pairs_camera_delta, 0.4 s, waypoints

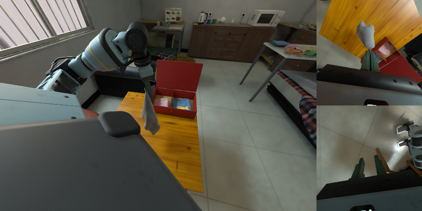R 394 458 316, -3 66 75, -91 30 -30, 30. L -49 -90 501, 9 62 78, -32 -72 62, 2. Base. Head 50 45. Camera 1234, 0 -71 -71

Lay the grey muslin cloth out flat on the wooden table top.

L: position x=+37 y=+3 z=-3 rotation rx=+0.0 ry=+2.4 rz=+2.3 grip=-1 | base forward=+0 left=-1 turn_left=+3.3
